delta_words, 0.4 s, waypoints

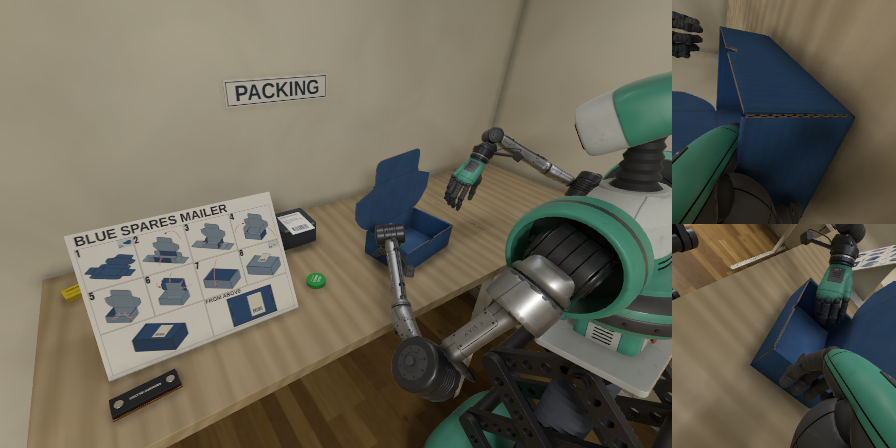R 439 533 1037, 0 99 10, -74 7 -67, 67, tips 15 6 124, 21 88 125, 4 88 125, -12 88 121, -28 90 109. L 153 629 871, -41 78 48, -77 -2 -64, 4, tips 15 -31 123, 22 -50 125, 5 -50 125, -12 -50 121, -27 -51 109. Base. Camera 1456, 2 52 85, 100 -3 0

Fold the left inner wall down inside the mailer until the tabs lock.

R left 1 down 2 tipaway 0 open 1t500499500i500500500m500500500r500500500l500500500 L left 44 down 1 near 39 cw 4 close 4t503475490i498514494m500508496r500501500l500500500 B500500500
